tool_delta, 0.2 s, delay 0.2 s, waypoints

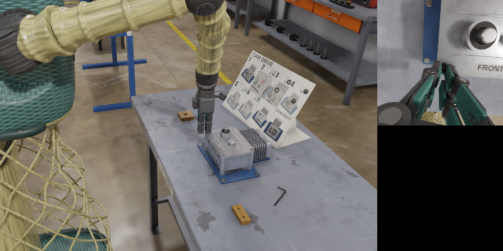R 81 780 1275, 1 100 0, 12 0 -99, 9. Base. Camera 1757, 1 52 86, 100 -3 0

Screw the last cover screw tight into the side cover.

R503490500500500597491 B501500500
